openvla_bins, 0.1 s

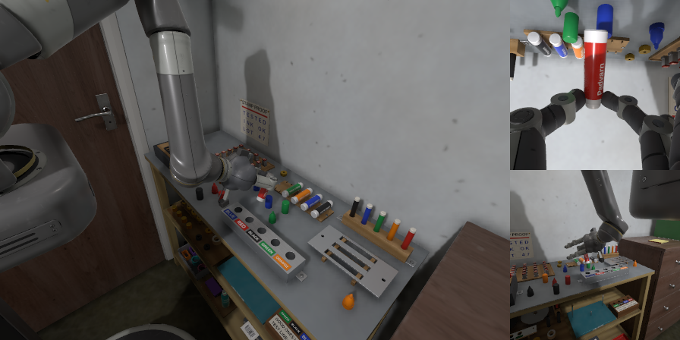R 34 21 767, 64 11 76, -66 -41 63, 17, tips 0 -23 175, 30 100 174, 0 17 177, -30 100 174. Base. Camera 584, 2 -83 -55

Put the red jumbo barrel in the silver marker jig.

123 132 121 137 133 120 4 128 128 128 128 128 128 128 128 128 128 128 128 128 128 128
